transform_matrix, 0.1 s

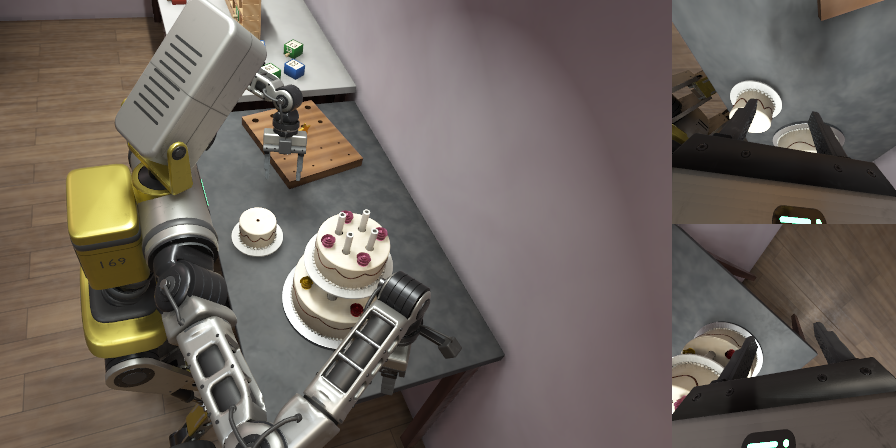R 359 -403 269, 12 -8 -99, -58 -82 0, 80. L 354 230 140, -9 -31 -95, 95 -30 0, 72. Base. Camera 26 -689 1062, 33 58 -74, 93 -35 14
right matrix: 0.807 -0.578 0.116 0.359 -0.573 -0.816 -0.077 -0.403 0.140 -0.005 -0.990 0.269; gripper: 0.080
left matrix: 0.284 0.954 -0.094 0.354 0.902 -0.299 -0.311 0.230 -0.325 0.003 -0.946 0.140; gripper: 0.072
base: 0.000 0.000 0.000

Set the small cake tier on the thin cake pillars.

right matrix: 0.807 -0.578 0.118 0.358 -0.573 -0.816 -0.077 -0.403 0.140 -0.005 -0.990 0.269
left matrix: 0.285 0.954 -0.093 0.353 0.902 -0.300 -0.311 0.230 -0.325 0.005 -0.946 0.141
base: -0.025 0.000 -0.020
